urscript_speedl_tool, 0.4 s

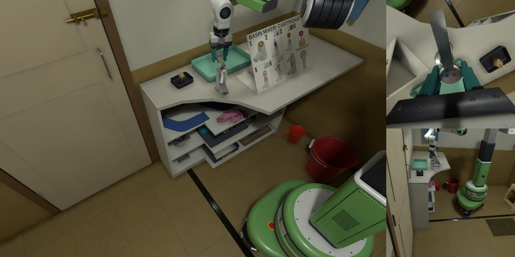R 101 597 936, -1 100 1, -99 -1 -12, 45. Base. Camera 1587, -3 77 64, 100 4 0

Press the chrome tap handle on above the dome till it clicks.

speedl(in_tool([0.005, -0.035, 0.042, 0.00, 0.01, 0.00]), a=5)
rq_move(161)
set_base([0.000, 0.000, 0.000])
